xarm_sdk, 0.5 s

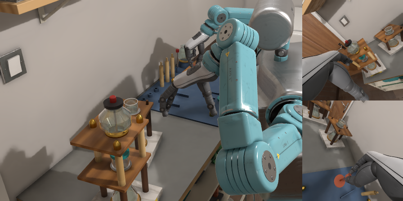R 372 -391 231, 0 -1 -100, 94 34 0, 2, tips 15 34 125, 16 58 126, 7 44 64. L 341 269 401, 0 0 -100, -100 0 0, 96, tips 15 12 123, 21 -106 124, 4 -106 125. Base. Camera 280 1045 878, 17 -85 -50, -98 -17 -6
right.set_servo_cartesian([371.6, -391.0, 231.3, -179.7, 0.3, 109.9])
right.set_gripper_position(18)
right.move_thumb(14.9, 34.2, 124.6)
right.move_index(15.9, 58.1, 126.1)
right.move_middle(6.7, 44.4, 63.7)
left.set_servo_cartesian([340.7, 268.7, 401.2, 179.9, -0.1, -89.9])
left.set_gripper_position(850)
left.move_thumb(15.2, 12.0, 123.1)
left.move_index(21.2, -105.7, 124.2)
left.move_middle(4.1, -106.2, 125.3)
base.move(0.0, 0.0, 0.0)

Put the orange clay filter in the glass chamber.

right.set_servo_cartesian([440.0, -288.4, 263.1, -180.1, 0.3, 113.0])
right.set_gripper_position(0)
right.move_thumb(16.2, 44.2, 121.8)
right.move_index(17.8, 48.2, 123.1)
right.move_middle(6.6, 44.4, 63.5)
left.set_servo_cartesian([340.7, 268.8, 401.2, 179.9, -0.1, -89.9])
